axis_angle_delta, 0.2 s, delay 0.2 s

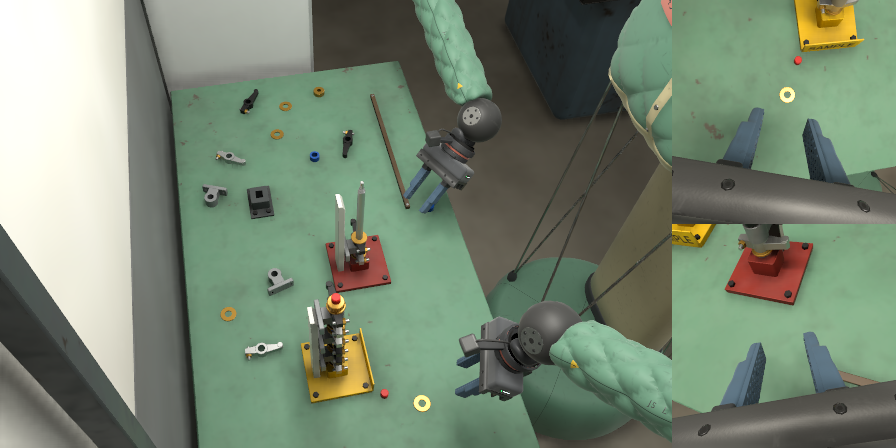R 513 -88 835, 64 33 -69, 45 -89 0, 39. L 565 348 942, 40 -15 -90, -34 -94 0, 40. Base. Camera 856 728 1981, -12 -56 -82, -98 20 0

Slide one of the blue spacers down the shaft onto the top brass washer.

right position: -4.2 -2.9 -3.2; rotation: -0.08 0.00 1.00 2.6
left position: 0.0 0.0 0.0; rotation: -0.91 0.36 0.20 0.1
